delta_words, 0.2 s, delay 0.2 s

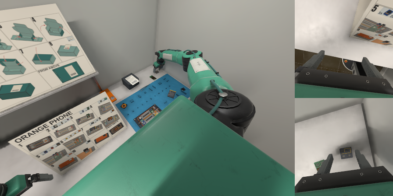R 101 659 855, -15 97 21, 82 0 58, 64. L -455 533 -64, 0 100 0, 73 0 68, 110. Base. Head -42 53. Camera 687, 0 80 60, 100 0 0

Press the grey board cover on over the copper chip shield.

R down 11 L right 0 B500500500
